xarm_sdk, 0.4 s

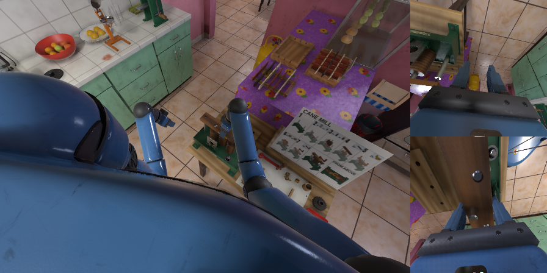R 492 86 1022, 2 10 -99, -97 26 1, 58. L 421 396 1014, 41 -11 -90, 26 97 0, 41. Base. Camera 88 26 1731, 41 19 -89, 41 -91 0
right.set_servo_cartesian([491.7, 85.9, 1021.8, 179.5, 5.9, -104.9])
right.set_gripper_position(523)
left.set_servo_cartesian([421.3, 395.8, 1013.9, -179.7, 25.3, 165.2])
left.set_gripper_position(369)
base.move(0.0, 0.0, 0.0)

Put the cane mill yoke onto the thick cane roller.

right.set_servo_cartesian([491.5, 86.6, 1012.8, 179.6, 5.9, -104.9])
right.set_gripper_position(397)
left.set_servo_cartesian([421.0, 395.6, 1014.1, -179.8, 25.3, 165.2])
base.move(0.0, -0.2, 0.0)
